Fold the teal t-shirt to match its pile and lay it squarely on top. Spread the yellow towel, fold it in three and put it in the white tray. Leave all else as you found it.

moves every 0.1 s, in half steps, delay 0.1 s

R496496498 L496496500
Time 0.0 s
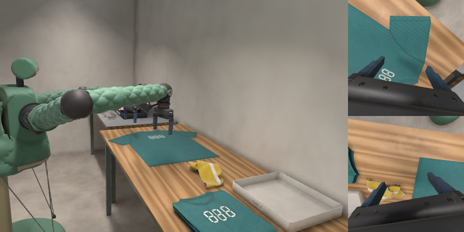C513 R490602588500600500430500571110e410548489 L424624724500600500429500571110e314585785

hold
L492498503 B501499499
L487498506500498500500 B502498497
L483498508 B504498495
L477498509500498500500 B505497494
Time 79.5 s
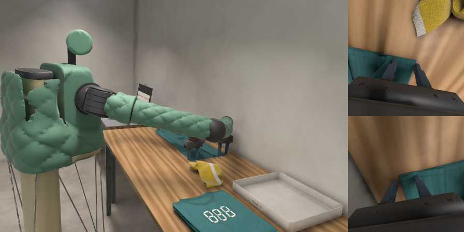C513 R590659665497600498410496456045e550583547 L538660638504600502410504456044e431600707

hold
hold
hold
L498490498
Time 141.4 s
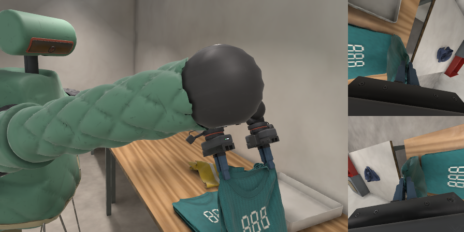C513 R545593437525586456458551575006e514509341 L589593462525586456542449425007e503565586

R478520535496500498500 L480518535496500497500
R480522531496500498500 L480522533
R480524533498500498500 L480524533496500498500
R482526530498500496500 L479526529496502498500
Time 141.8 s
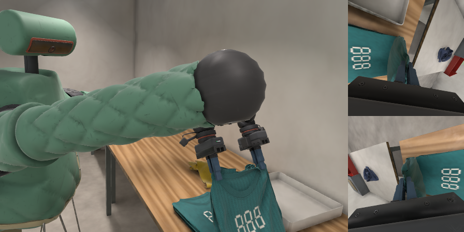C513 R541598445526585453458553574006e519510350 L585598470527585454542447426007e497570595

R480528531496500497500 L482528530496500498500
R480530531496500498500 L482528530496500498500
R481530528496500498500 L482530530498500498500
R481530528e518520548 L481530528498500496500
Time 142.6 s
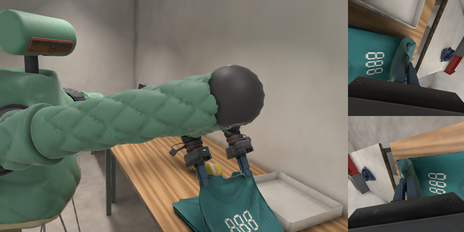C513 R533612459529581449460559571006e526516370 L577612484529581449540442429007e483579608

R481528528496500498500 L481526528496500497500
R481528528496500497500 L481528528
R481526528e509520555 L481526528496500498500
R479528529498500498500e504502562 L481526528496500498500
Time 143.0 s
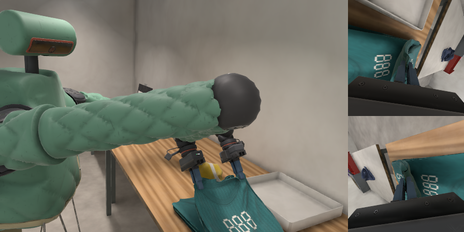C513 R530619466530579446461561569006e528521381 L574619490530579447539439431007e476581615

R481526528496500498500e499486573 L481528528496500497500
R481526528496500497500e501500570 L481526528
R482526530498500496500e505520556 L481528528496500498500
R481530528498500498500 L483528528496500498500
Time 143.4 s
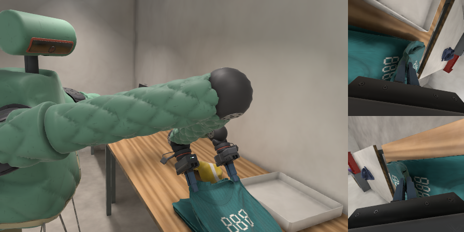C513 R526625473531577444463564567006e528518395 L570625497531577444538436433007e468584620

R483528526496500498500 L483528526496500497500
R483526524 L483526526
R485522524498500498500 L485522524498500498500
R488516518498500498500 L488516518498500498500
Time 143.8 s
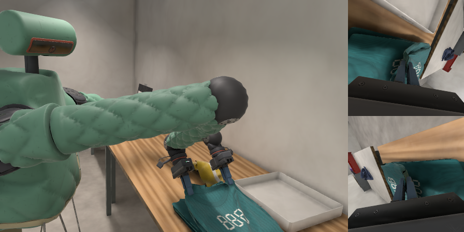C513 R523632479532575442463566565006e529524405 L567632503532575442537434435007e461587624

R489512511498498498500 L491510509
R495506505 L494504503
hold
L498496498
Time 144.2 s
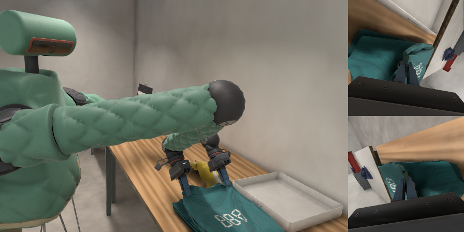C513 R521635481533574441463567564007e529527409 L565635506533574442537433435007e457588626

hold
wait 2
R498496496
L500496496
hold
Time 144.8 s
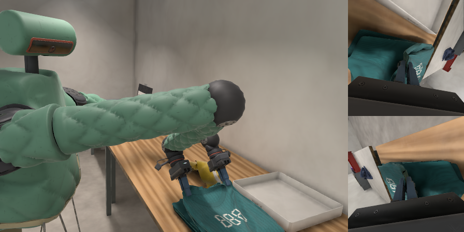C513 R521634481533574442463567564007e529527409 L565634506533574442537433435007e457588626

hold
hold
hold
R496500500 L496500500
R495506505 L493504505498500498500
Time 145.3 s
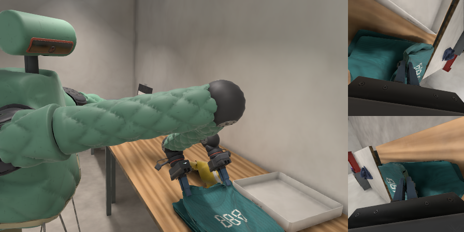C513 R521634481533574442463567564007e529527409 L565634506533574442537433435007e457588626

R493510509498502498500 L491508509
R492512513 L492512513498500498500
R490514515498500498500 L490514515
R490516517 L488516516498502498500
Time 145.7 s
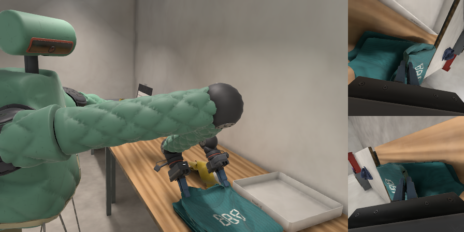C513 R520637484533573440464568564007e529529413 L564637508534573440536432436007e455588627

R488518518498500498500 L486516516
R488516518 L488516518498500498500
R488516520500500498500e496518535 L488516520
R488516520498500498500 L488516520498500498500
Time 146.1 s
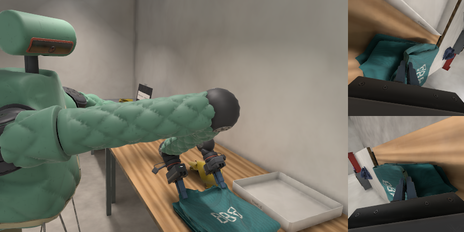C513 R518641487534572439465569563007e529533419 L562641512534572439535431437007e450589630

R488514518 L488512516
R488512516 L490512515
R491508511500500498500 L491508511
R495506507 L493506507498500498500
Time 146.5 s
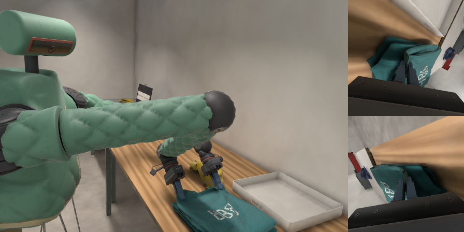C513 R516645492534571438465570562007e528536425 L560645516534571438534430438007e446590632

hold
L498498500500500500500
hold
hold
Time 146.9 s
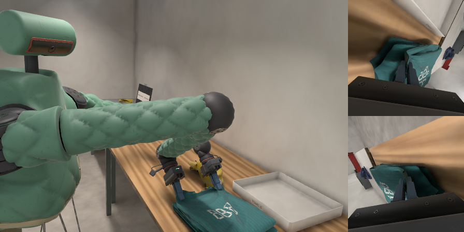C513 R516646493535571438466571562007e528537426 L559646518534570438534429438007e444590632

hold
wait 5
R498496498500500500514 L498496498500500500513
hold
hold
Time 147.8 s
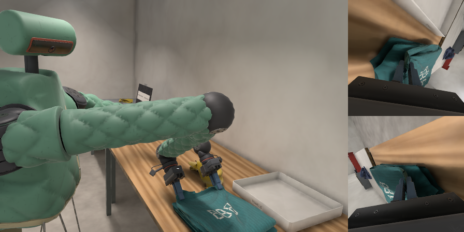C513 R516646493535571438466571562007e528537426 L559646518534570438534429439013e444590632

R498498498
hold
hold
hold
hold
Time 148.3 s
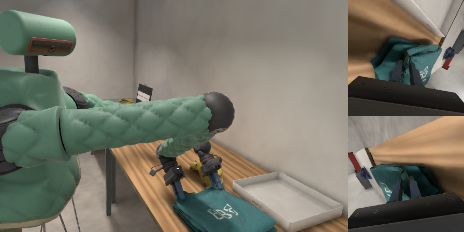C513 R516646493535571438466571562021e528537426 L559646518534570438534429439020e444590632

hold
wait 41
R498496498500500500514 L498498496502500500514
L498496496
R498494498500500500518 L498492498500500500518
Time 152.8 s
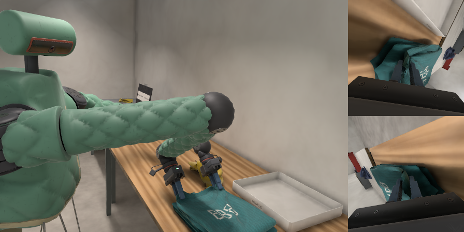C513 R516646493535571438466571562021e528537426 L559646518534571438534429438020e445590632

R496492502 L496492502
R495492507 L495492505
R492490513 L492490513e495492505
R487486522 L487486522
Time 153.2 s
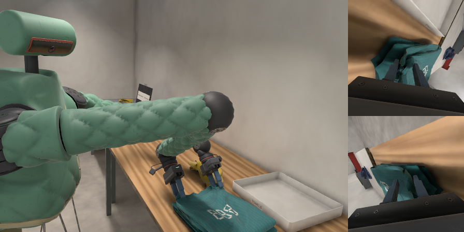C513 R515645494535571438466571562039e528536427 L559645518534571438534429438038e444589633

R481482528 L482480530
R476480535 L476478533
R474476537 L476476537
R476472537 L476472537500500500503
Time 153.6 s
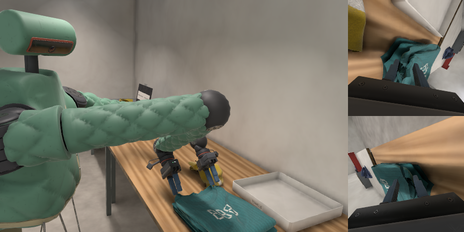C513 R511641501535571438466571562039e526536432 L554641526534571438534429438038e438585636

R480460535e486486534 L478460535
R480446533e486478530 L480446533
R483436526e487470522 L483436526
R487432522e475438529 L486432520
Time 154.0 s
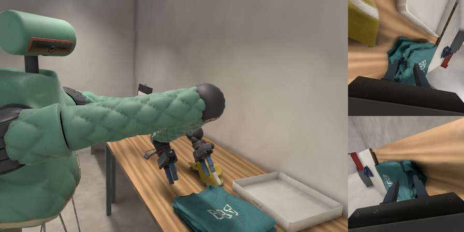C513 R507632509534571438466571562039e523532438 L550632534535570438534429438041e430580640

R490440513e473436529 L492438513
R493456507e486468514 L493454507
R496474502e495492507 L496474500
hold
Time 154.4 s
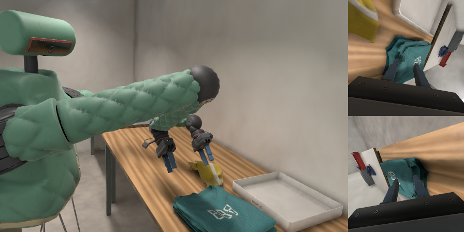C513 R505621512535571438466571562039e519520441 L548621537535571438534429438041e426575642

L500496498
hold
hold
R499496494504500502500 L499496494504500502500
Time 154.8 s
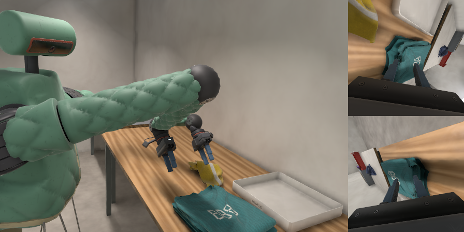C513 R505621512534571438466571562039e519519441 L549621537534571438534429438041e426575642

R503496490509500505500 L503496490509500505500
R506496483515500508500 L506496481515500508500
R508496481522500511500 L509496477522500511500
R509494477524500513500 L511494476526500513500
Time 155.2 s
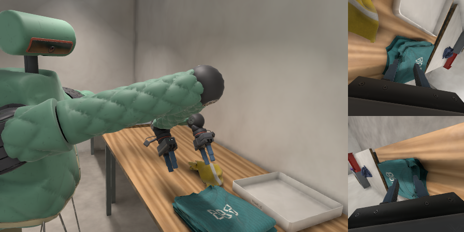C513 R506621510531577444463564567039e521519435 L550621535531577444537436433041e431575641

R511494474526500515500 L509494477528500515500e569498473
R511494474528500515500 L509492475528500515500e575496469
R511494474528500515500 L511492474528500515500e578496464
R509494475528500515500 L511492474530500514500e583496458
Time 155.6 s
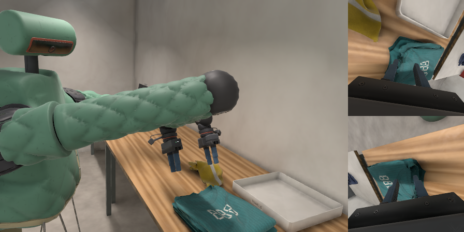C513 R509620505522589461456545578039e527521417 L553620530522589461543455422041e444574636

R509492475530500516500 L511492474530500516500e583492456
R511492474530500516500 L511492474528498517500
R511492474528500515500 L511492474528498515500
R509492477526500515500 L509490477528500513500
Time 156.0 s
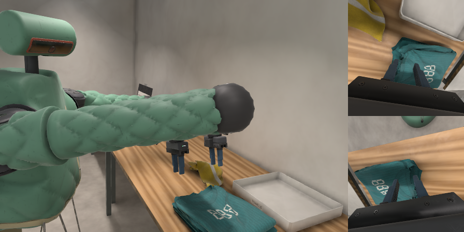C513 R512619501512597479453524585039e530527395 L555619525512597479548476415041e461572627

R508494479524500513500 L508488481526500513500
R506492483519500510500 L506490483520500512500
R503494488513500508500 L505494487513500508500
R501496494507500505500 L501494494508500503500
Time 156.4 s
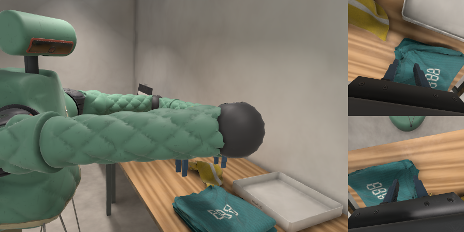C513 R514618496502600498451503587039e531534377 L558618521501600498549497413041e474569618

hold
hold
hold
L498498496
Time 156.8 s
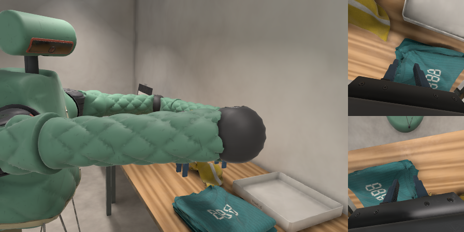C513 R514618496500600499451500587039e531535374 L558618520501600500549500413041e476568617

hold
hold
L498498496
hold
L498498498
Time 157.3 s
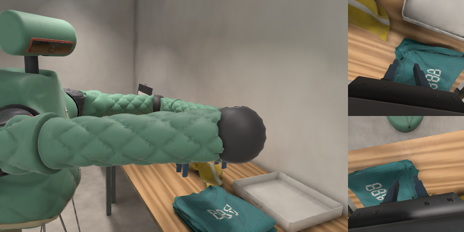C513 R514618496500600500451500587039e531535374 L558618520501600500549500413041e477569616

R498498496
hold
hold
R499496492502502500500e500502496 B500501501
R498496484 B501502504
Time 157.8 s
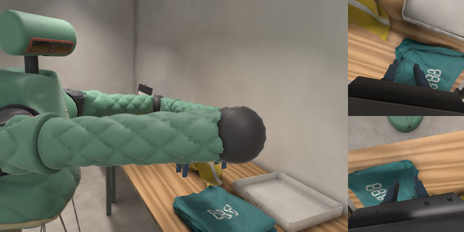C513 R514618496500600499451500587039e531536374 L558618520501600500549500413041e476569616

R499496478500502500500 B501504506
R501498472500504500500 B501506508
R500498466500504500500 B502507510
R501498458500504500500 B503508512
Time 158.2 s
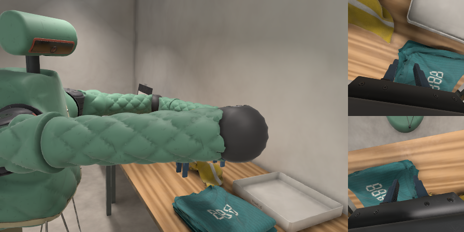C513 R514618495500600500451500587039e532535374 L557618526501600500551500414041e474569620

R502498451500506500500 B503509514
R501498445500506500500 B503510516
R501496441500506498500e488498449 B503512517
R502496435500508498500 B504513519
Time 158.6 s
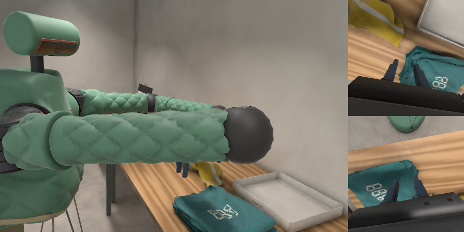C513 R514618495500600500451500587039e534535374 L555618536501600500554500416041e468569628

R504496433500508500500 B504514520
R503498427498508502500 B504515521
R503498425498510500500 B504515522
R503498423500510500500e478502422 B504515523
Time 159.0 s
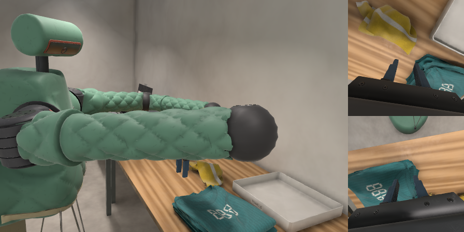C513 R514618495500600500451500587039e537534374 L550618555501600500560500420041e458569639

R502498421500510500500 B505516523
R502498421500510500500 B505516523
R504498419500508500500 B504516524
R502496421500508500500e470506421 B504516524
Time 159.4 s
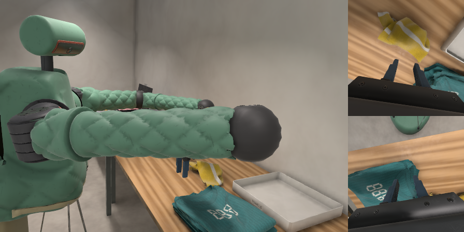C513 R514618495500600500452500588039e538535374 L543618574501600500565500424041e446569651

R502496421500510500500e468504423 B505516524
R503498427498510500500e471508427 B504515522
R505500427498508500500e471512425 B504515522
R503498429500508500500e469514425 B504514521
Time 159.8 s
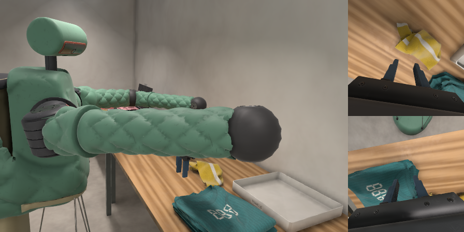C513 R514618495500600500451500587039e539535374 L536618593501600500570500429041e433569663

R502498435500508500500e470510433 B504513519
R502498435500508500500 B504513519
R503496443500506500500 B503511517
R502498451498506500500 B503510515
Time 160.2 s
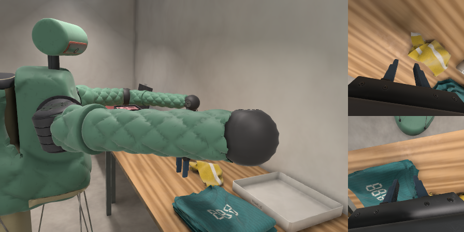C513 R514618495500600501451500587039e538537374 L528618608501600500574500433041e421569672

R502498453498506500500 B503509513
R501498462500504500500 B502508511
R500498468500504500500 B502507510
R499498476 B501505508
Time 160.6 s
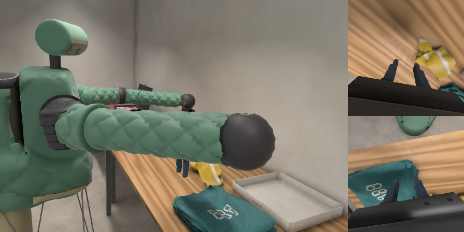C513 R514618495500600500451500587039e536539373 L523618617501600500577500436041e413569678

R502498482500502500500 B501503505
R501498488 B501502503
R499498494
hold
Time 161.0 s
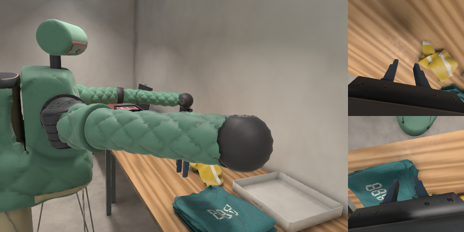C513 R515618495500600500451500587039e535540373 L521618621501600500578500437041e409569680

hold
R498498500500496500500 L493498491500496496500
R500498502500490498500 L488498483497492490500
R502498504500484498500 L483500476494490485500
